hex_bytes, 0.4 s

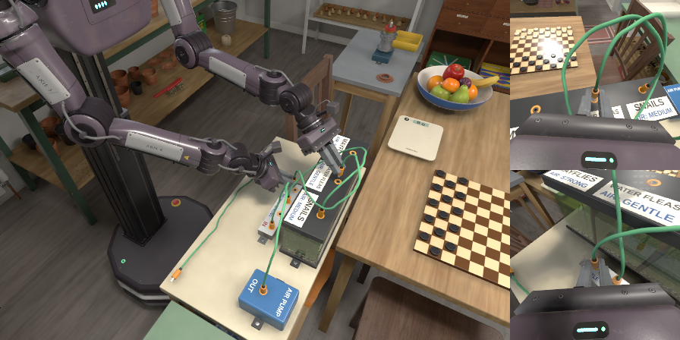R 100 767 677, 73 65 19, 25 0 -97, 12. L 210 644 615, 54 66 -53, -70 0 -71, 12. Base. Camera 835, -1 73 69, 100 1 0

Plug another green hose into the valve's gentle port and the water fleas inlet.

81C81482B8018127FDFF37DB8058298098257E5FFF800800800
